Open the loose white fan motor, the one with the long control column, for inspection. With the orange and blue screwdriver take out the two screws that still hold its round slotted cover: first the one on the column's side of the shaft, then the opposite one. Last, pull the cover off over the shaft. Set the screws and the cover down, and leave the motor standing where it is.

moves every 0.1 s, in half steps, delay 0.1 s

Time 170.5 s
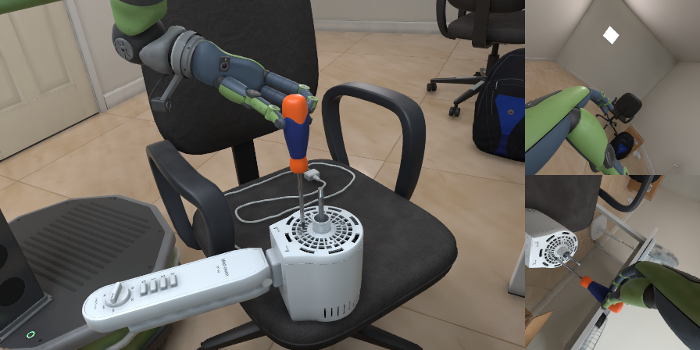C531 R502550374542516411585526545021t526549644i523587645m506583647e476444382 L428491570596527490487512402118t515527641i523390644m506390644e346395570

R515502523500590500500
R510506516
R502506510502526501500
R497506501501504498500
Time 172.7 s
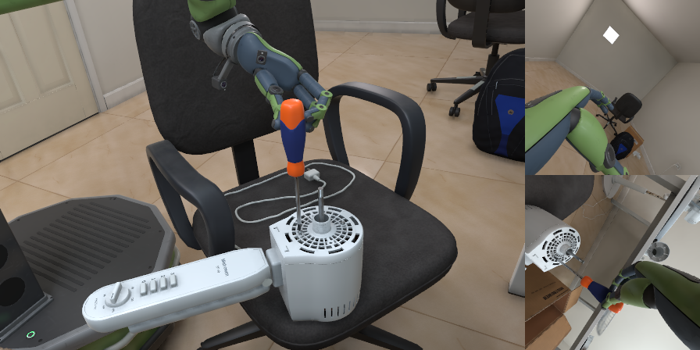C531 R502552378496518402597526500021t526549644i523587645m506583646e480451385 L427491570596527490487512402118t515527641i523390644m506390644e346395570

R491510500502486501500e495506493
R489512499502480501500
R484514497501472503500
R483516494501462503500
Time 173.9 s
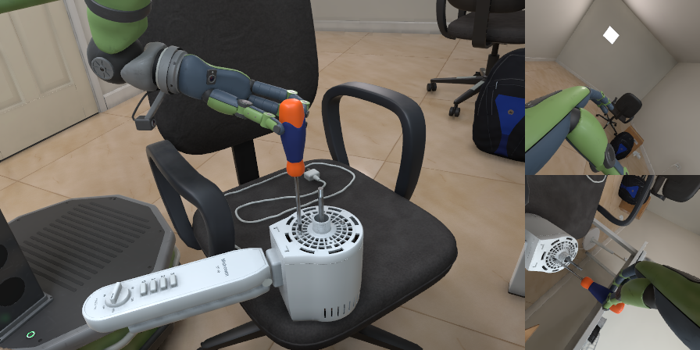C531 R501553374563516424572523565021t524549644i522587645m505583647e475447380 L427491570596527490487512402118t515527641i523390644m506390644e346395570

R495512469498416508500
R498512468496416507500
R500514469496416507500
R503514470495416506500
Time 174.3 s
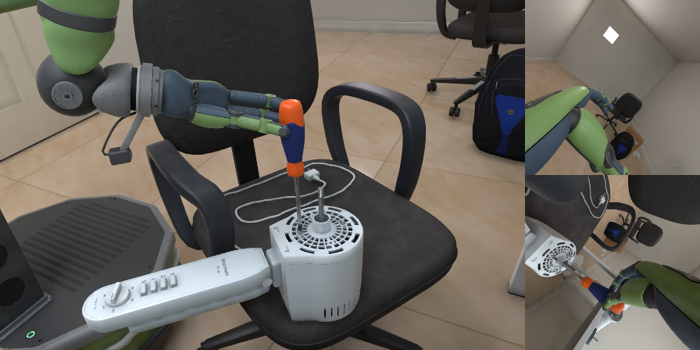C531 R503553370592516464532524592021t524549644i522587645m505583647e473446379 L427491570596527490487512402118t515527641i523390644m506390644e346395570

R509514473496416505500
R512514475496416505500
R516514477496416505500
R517514479494420504500
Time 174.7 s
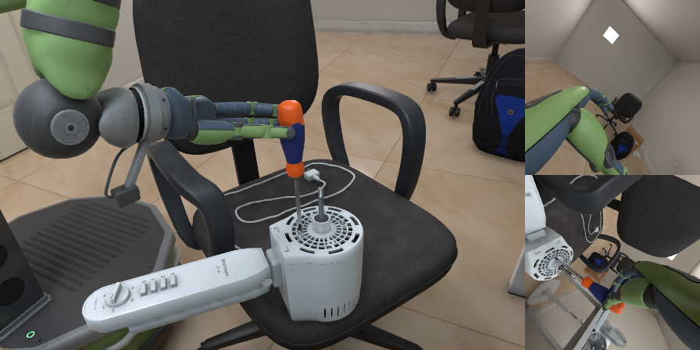C531 R505553369599516507490524596021t524549644i521587645m504583647e473450378 L427491570596527490487512402118t515527641i523390644m506390644e346395570

R513514486494440504500
R506514492494464504500
R501514498
hold
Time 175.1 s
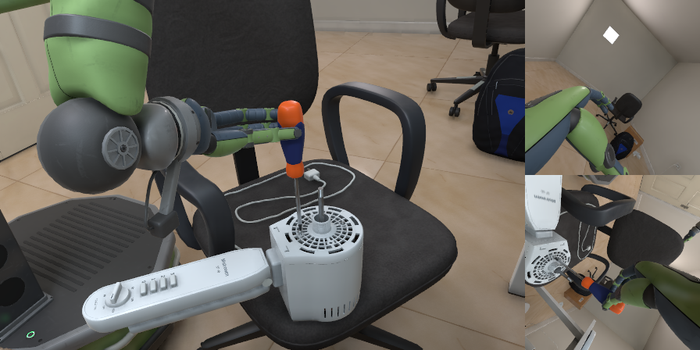C531 R507553368592517536461524589021t524549644i521587645m504583647e473457378 L427491570596527490487512402118t515527641i523390644m506390644e346395570

hold
hold
R498510504496502500500
R497506505496506500500
R498500508496510500500
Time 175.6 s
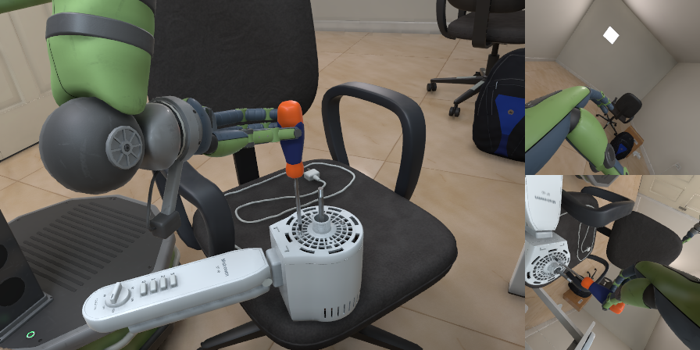C531 R507553368592517536461524589021t524549644i521587645m504583647e473457378 L427491570596527490487512402118t515527641i523390644m506390644e346395570

R497496510495514502500
R498488508
R496484507496510500500
R491482509496530498500
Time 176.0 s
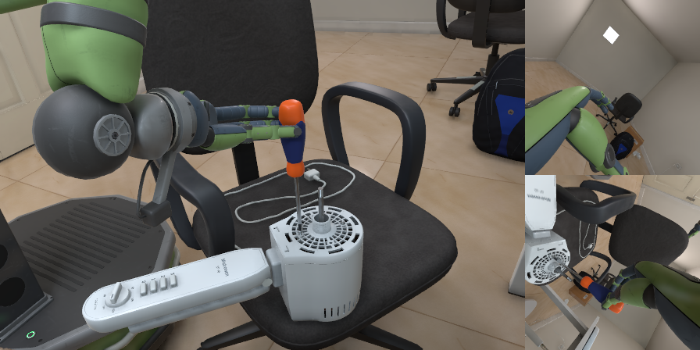C531 R507552369594518530466524591021t526549644i522587645m505583647e474454379 L428491569596527490487512402118t515527641i523390644m506390644e346395570

R487486514499558497500
R481490522499588497500
R479496530500606500500
R481496535500614500500
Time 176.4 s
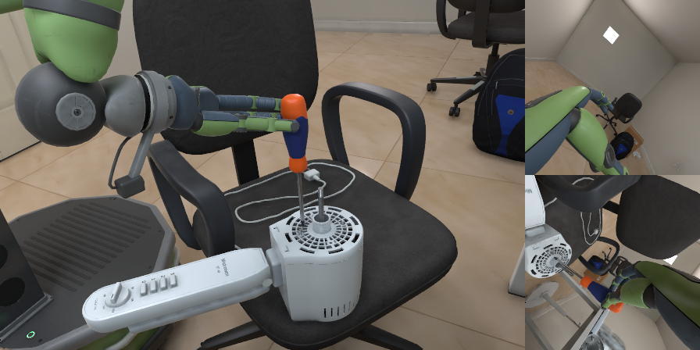C531 R506550369599517498498526597021t527549644i523587645m506583647e474447379 L427491570596527490487512402118t515527641i523390644m506390644e346395570

R484498537502612501500
R487500536502608501500e508488511
R492500534501604503500e513498515
R497500534501602503500e519508520
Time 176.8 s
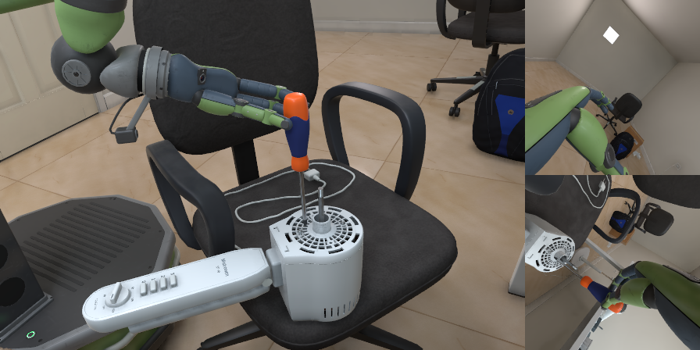C531 R503550372579517441554525580021t527549644i523587645m506583647e475442381 L427491570596527490487512402118t515527641i523390644m506390644e346395570

R502498532499600502500e524512523
R507498532500598500500e527522527
R510500529500598500500e526524524
R516500526500598500500e523532522
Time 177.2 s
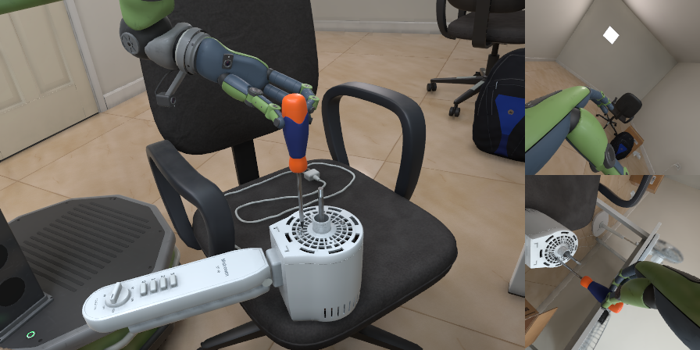C531 R502550375537517409588526541021t527549644i523587645m506583647e478443384 L428491570596527490487512402118t515527641i523390644m506390644e346395569

R518502522500592500500
R512506517500564500500
R503506508501530498500
R495506502501506498500
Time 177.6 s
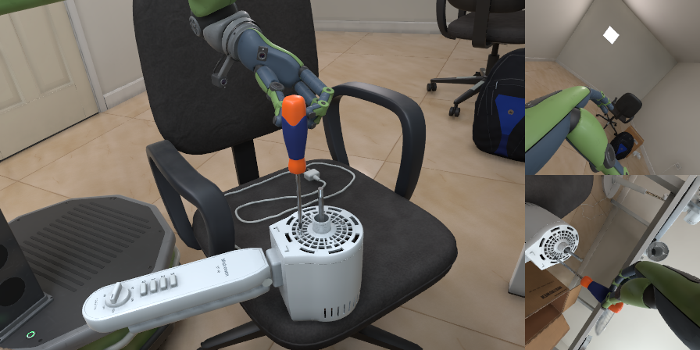C531 R502551378494517402596526498021t527549644i523587645m506583647e481448388 L428491570596527490487512402118t515527641i523390644m506390644e346395569

R495506497501494498500
R496506498
R497506501
hold
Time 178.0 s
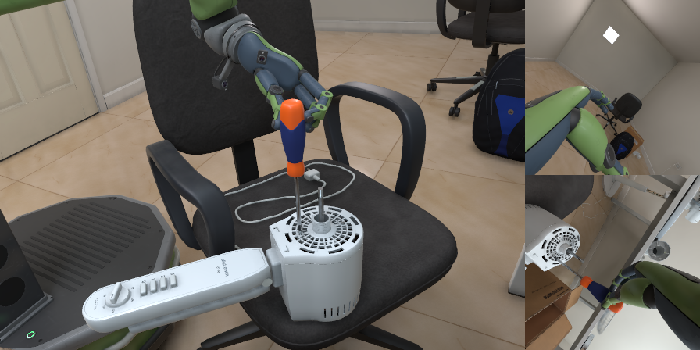C531 R502552378495518402597526500021t526549644i523587645m506583647e481449388 L427491570596527490487512402118t515527641i523390644m506390644e346395569

hold
hold
R498498499
R498494499
R498492499502500501500
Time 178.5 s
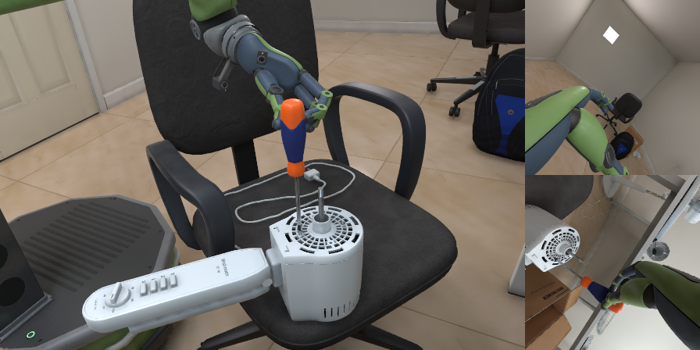C531 R502552378495518402597525500021t526549644i523587645m506583647e482450388 L428491570596527490487512402118t515527641i523390644m506390644e346395570

R499494497
R498498499
R498504499
R497506501
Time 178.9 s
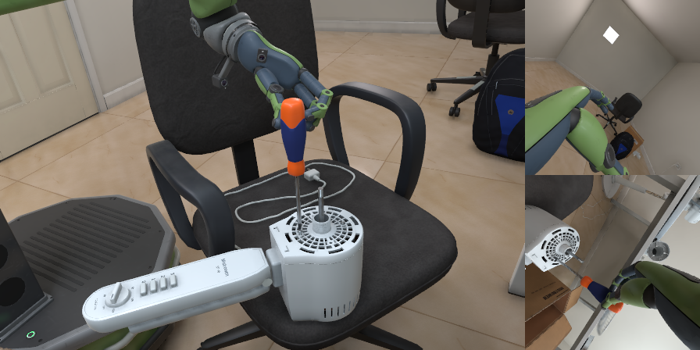C531 R502552378495518402597526500021t527549644i523587645m506583647e482449388 L428491570596527490487512402118t515527641i523390644m506390644e346395569

R495506502500498500500
R495508502502496501500
R493508501502492501500
R491510500502486501500e497508496
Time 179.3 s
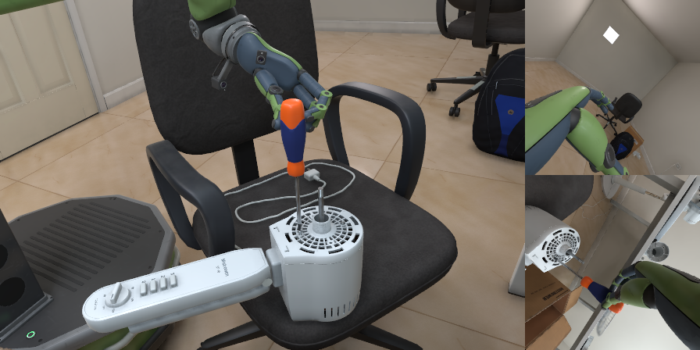C531 R502552378496518402597525501021t526549645i523587645m506583647e482449388 L427491570596527490487512402118t515527641i523390644m506390644e346395570

R489512499502480501500e495508493
R486514497501472503500e492508489
R480516495501462503500
R479516488500446504500
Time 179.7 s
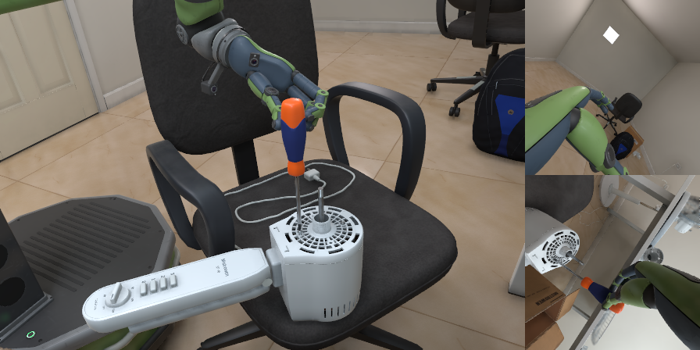C531 R501553378508518402596524512021t525549645i522587645m505583646e481450387 L427492570596527490487512402118t515527641i523390644m506390644e346395570

R476514481502434505500
R477514475502424505500e483488480
R477512473501420507500e481488480
R481514471501418507500e478490476
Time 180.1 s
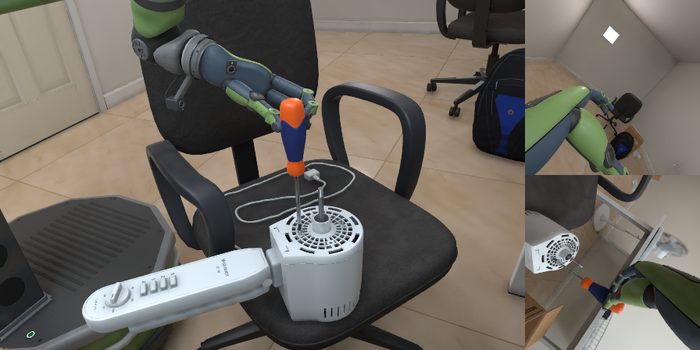C531 R501553376541517410587524544021t524549645i522587645m505583647e480448386 L427491570596527490487512402118t515527641i523390644m506390644e346395569

R484512470501418507500
R486512469499416506500
R491512469499416506500
R493514468496416507500
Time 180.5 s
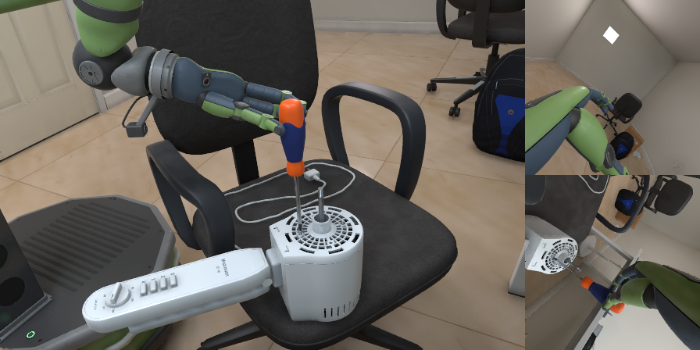C531 R501553372575516436560523576021t524549644i522587645m505583647e477446382 L427491570596527490487512402118t515527641i523390644m506390644e346395570

R497514470496416507500
R500514469496416507500
R503514470496416507500
R507514472496416507500
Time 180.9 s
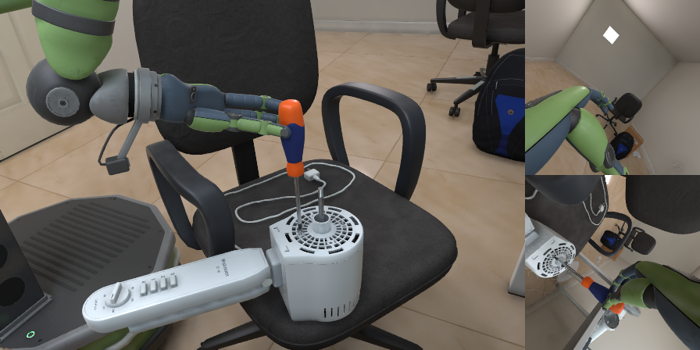C531 R503553370595516474522524595021t524549644i521587645m505583647e475448381 L427491570596527490487512402118t515527641i523390644m506390644e346395570

R512514475496416505500e496540494
R516514477496416505500e487540485
R517514479494420504500e485542481
R511514486494440504500
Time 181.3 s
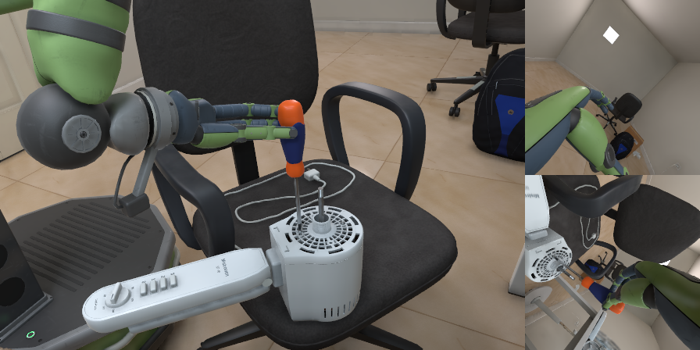C531 R506553368597516518479524595021t524549644i521587645m504583647e474453379 L427491570596527490487512402118t515527641i523390644m506390644e346395569

R504514491
hold
hold
hold
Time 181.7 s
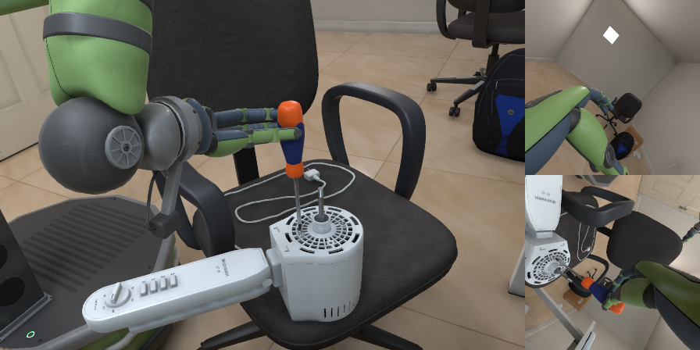C531 R507553368592517536460524589021t524549644i521587645m504583647e472456377 L427491570596527490487512402118t515527641i523390644m506390644e346395569

hold
R498510504495502502500
R499504506495506502500
R497500510496510500500
R497496510496512500500
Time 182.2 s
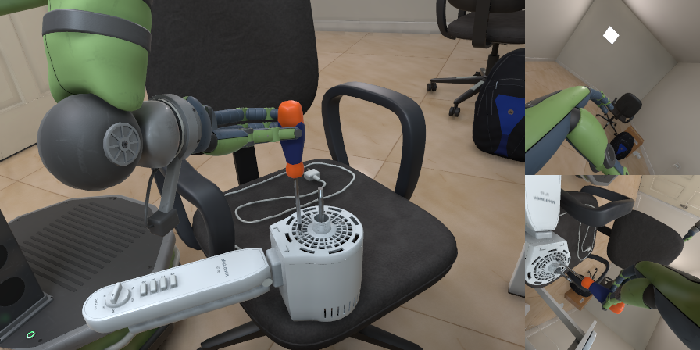C531 R507553368592518534462524589021t525549644i521587645m505583647e473456377 L427491570596527490487512402118t515527641i523390644m506390644e346395569

R498490508496510500500
R497484505496510500500
R491482509497532501500
R484484514498560499500
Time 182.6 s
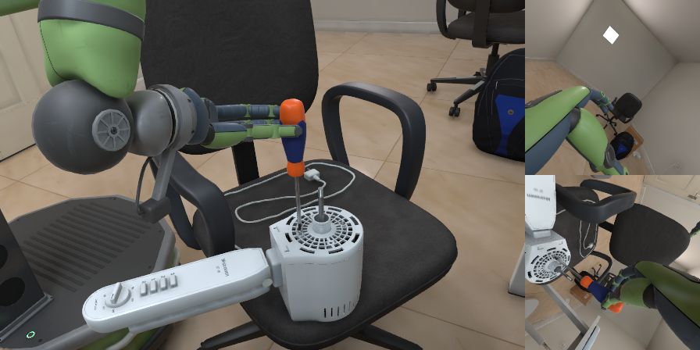C531 R507552369594519528468525591021t527549644i523587645m506583647e473452378 L428491569596527490487512402118t515527641i523390644m506390644e345395569

R480490523499588497500
R479494530501606498500
R481498535500612500500
R484500537501612503500
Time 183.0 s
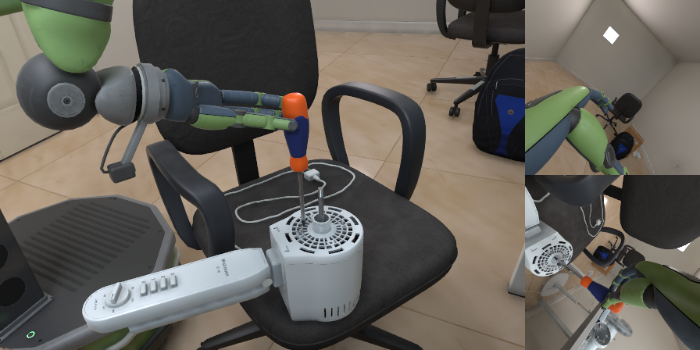C531 R505550370597517482513525596021t527549644i523587645m506583647e473444379 L427491570596527490487512402118t515527641i523390644m506390644e345395569

R487500536501608503500
R492500534501604503500
R498498532500602500500
R502498532500600500500e526518524
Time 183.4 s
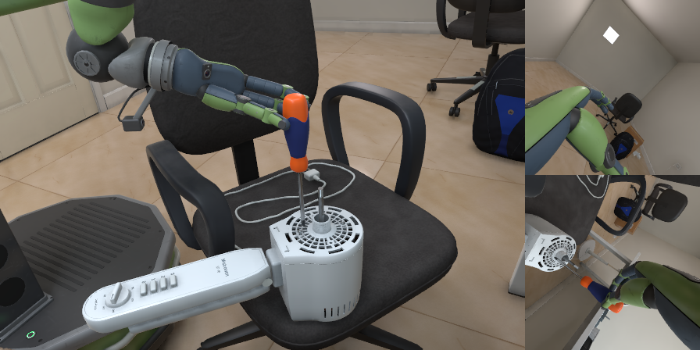C531 R503550372570518431565525572021t527549644i523587645m506583647e474441381 L428491570596527490487512402118t515527641i523390644m506390644e345395569

R507498530500600500500e526520524
R510500529500600500500e526526524
R516502526500598500500e524532523
R519504525500592500500e523538522
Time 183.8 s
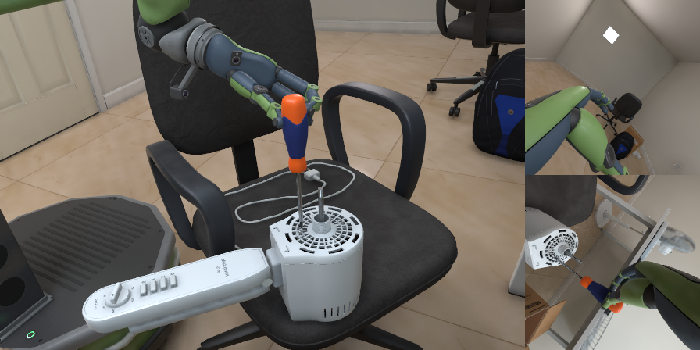C531 R502550375530518406590526534021t527549644i523587645m506583647e479444385 L428491570596527490487512402118t515527641i523390644m506390644e346395569

R512504517
R505506509502530501500
R496506500500504500500
R495506497501494498500
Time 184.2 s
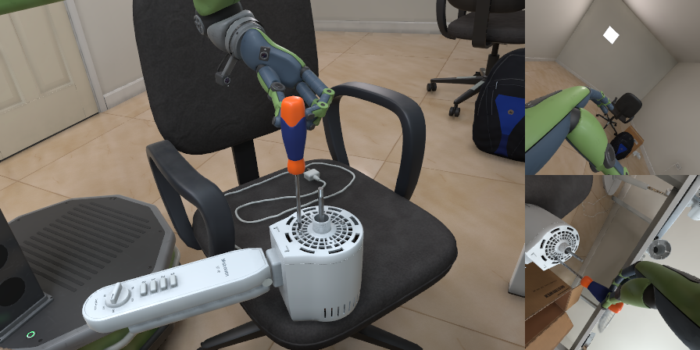C531 R502551378492518402596526497021t527549644i523587645m506583647e481448388 L428491570596527490487512402118t515527641i523390644m506390644e346395570

R496506498
R497504501
hold
hold
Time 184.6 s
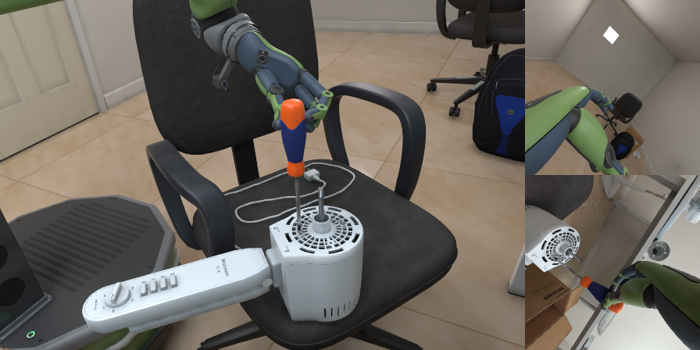C531 R502552378495518402597526500021t526549644i523587645m506583647e481449388 L427491570596527490487512402118t515527641i523390644m506390644e346395570

hold
R497504501
R496504503500498500500
R496506505500494500500
R494508504499492502500
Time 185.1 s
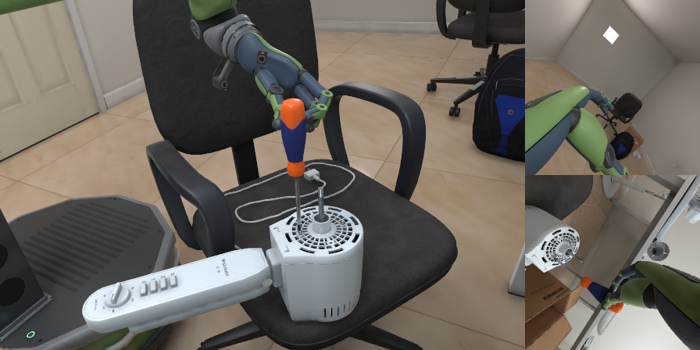C531 R502552378496518402597525500021t526549644i523587645m506583647e482449388 L428491570596527490487512402118t515527641i523390644m506390644e346395570

R491510500501486503500
R489512499501480503500
R486514497502470501500e494504490
R483516494501462503500
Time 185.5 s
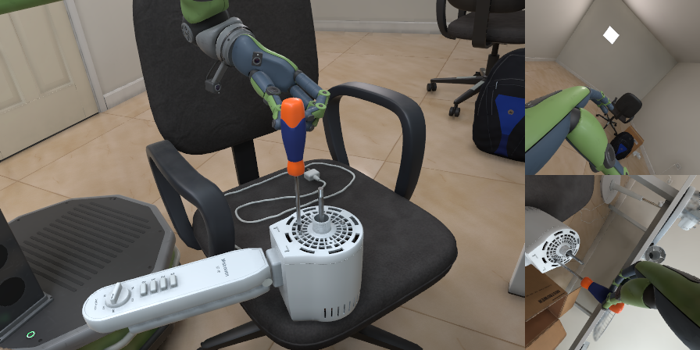C531 R501553378503517402597525508021t525549645i522587645m505583646e482450388 L427491570596527490487512402118t515527641i523390644m506390644e346395570

R479516488501448503500
R477514480502434505500e486494487
R477514475502424505500e485486481
R478512472501420507500e480484477
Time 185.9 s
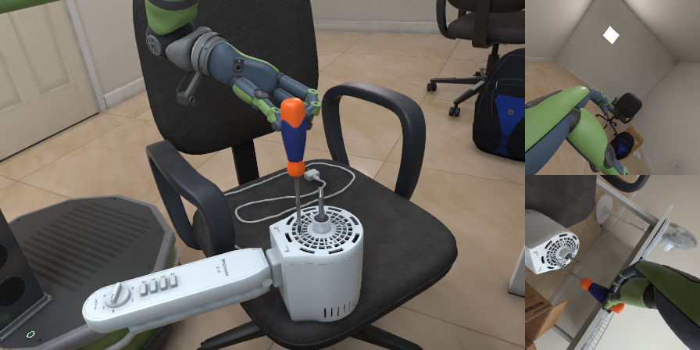C531 R501554377531517407591524535021t526549644i523587645m505583646e481449387 L427492570596527490487512402118t515527641i523390644m506390644e346395570

R483500472501418503500
R485502471501418503500
R489500468501418503500
R493498470499418502500
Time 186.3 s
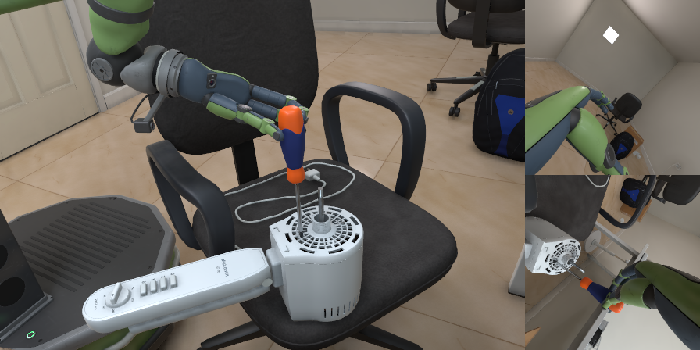C531 R501555373568517429567525570021t526549644i523587645m506583646e478448383 L428491570596527490487512402118t515527641i523390644m506390644e346395570

R495498469499420502500
R500500469499420502500
R502500470499420502500
R505500471499418502500
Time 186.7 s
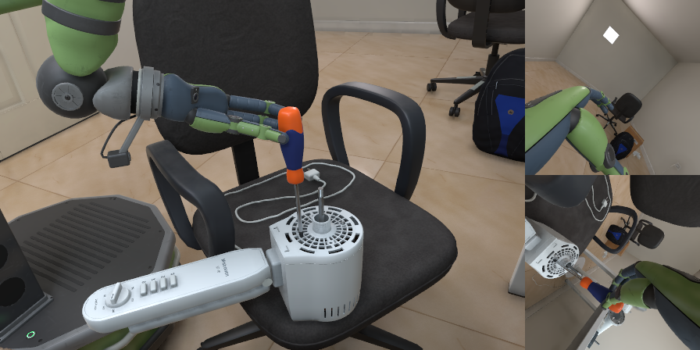C531 R502555370592518465530526592021t526549644i523587645m506583646e476448382 L427491570596527490487512402118t515527641i523390644m506390644e346395570

R510498471500418500500
R515498474502418501500e483528480
R518500477502420501500e478532476
R519498480499424502500e481536480 Le500500500
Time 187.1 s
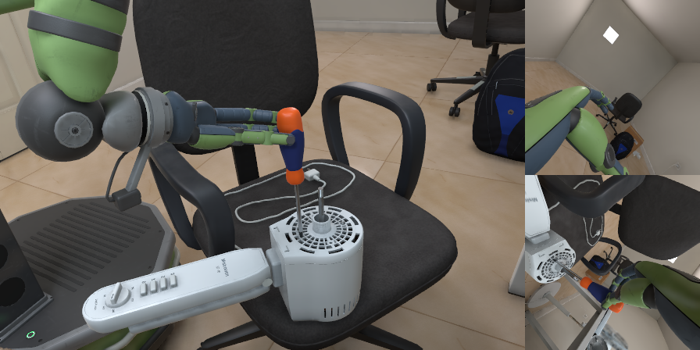C531 R504555369598518503492526596021t526549644i523587645m506583646e475452380 L428491570596527490487512402118t515527641i523390644m506390644e346395570

R513500486497444501500
hold
hold
hold
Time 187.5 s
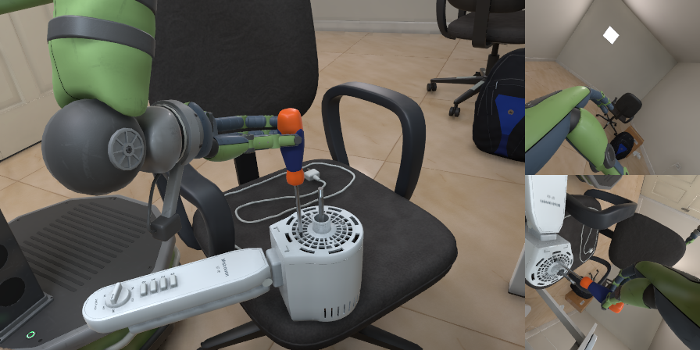C531 R507555368591518537459526588021t526549644i523587645m506583646e473457378 L427491570596527490487512402118t515527641i523390644m506390644e346395570

hold
hold
R500492500
R500486500
R500480500
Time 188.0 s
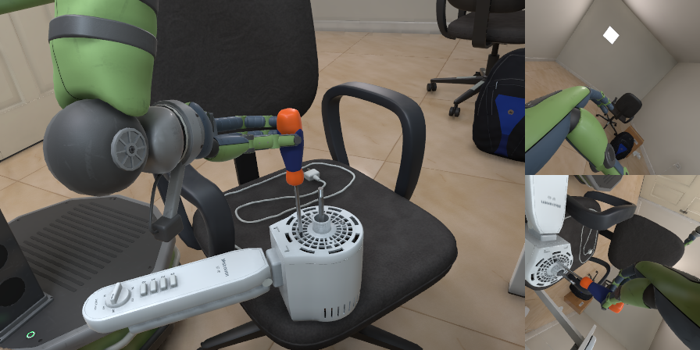C531 R507555368591519538459526587021t526549644i523587645m506583646e473457378 L427491570596527490487512402118t515527641i523390644m506390644e346395570

R496478503501506498500
R490480511501534498500
R485482522501566498500
R481486531500596500500
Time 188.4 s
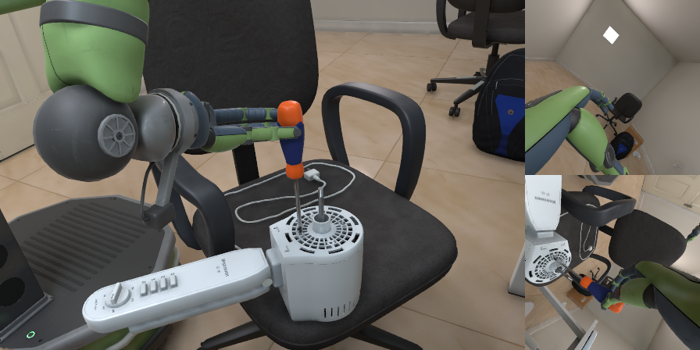C531 R507552368594518529467526591021t526549644i523587645m506583646e473454378 L428491569596527490487512402118t515527641i523390644m506390644e346395570

R479490534502612501500
R480496537502618501500
R482498538502618501500
R485500539501614503500
